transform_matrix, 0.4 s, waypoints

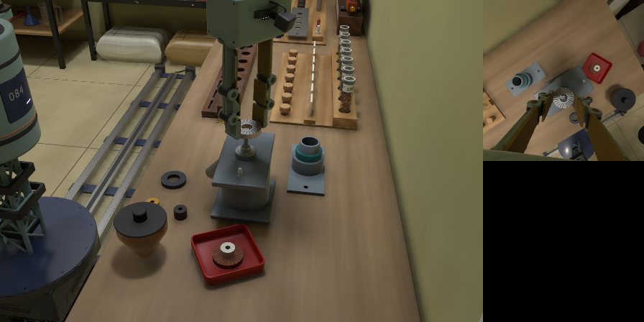R 831 -314 197, 0 0 -100, -64 -77 0, 54. Camera 940 -1075 637, -13 81 -57, 99 16 1
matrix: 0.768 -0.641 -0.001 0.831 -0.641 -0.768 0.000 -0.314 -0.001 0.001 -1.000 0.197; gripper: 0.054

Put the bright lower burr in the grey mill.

matrix: 0.768 -0.641 -0.002 0.829 -0.641 -0.768 0.000 -0.314 -0.002 0.001 -1.000 0.173; gripper: 0.044
